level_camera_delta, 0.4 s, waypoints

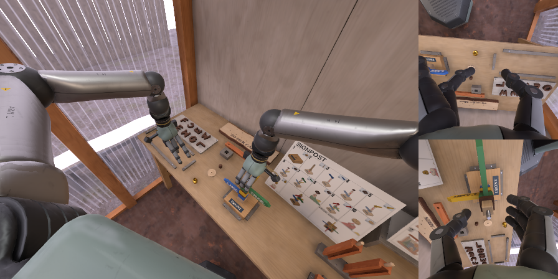R 169 598 334, -5 100 -4, -73 -7 -68, 66, tips 0 -42 145, 23 41 146, 0 41 147, -23 41 147. L -175 552 469, 3 100 -3, -70 4 72, 48, tips 0 34 145, 23 -102 129, 0 -32 147, -23 -102 129. Base. Camera 834, 0 73 69, 100 0 0

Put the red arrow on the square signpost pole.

R526480430499502501536t500480500i500519500m500519500r500519500 L500500500500500500501t500501500i500500500m500500500r500500500 B500500500
